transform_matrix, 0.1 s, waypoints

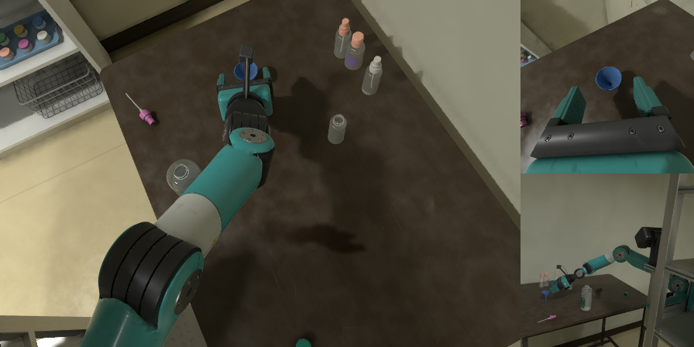R 727 444 85, 29 81 -50, 94 -34 0, 77. Camera 621 -12 807, 6 34 -94, 90 -43 -10
matrix: 0.168 0.941 0.293 0.727 0.473 -0.338 0.814 0.444 0.865 0.002 -0.502 0.085; gripper: 0.077

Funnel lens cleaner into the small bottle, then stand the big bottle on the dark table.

matrix: 0.169 0.939 0.299 0.731 0.467 -0.343 0.815 0.453 0.868 0.002 -0.496 0.079
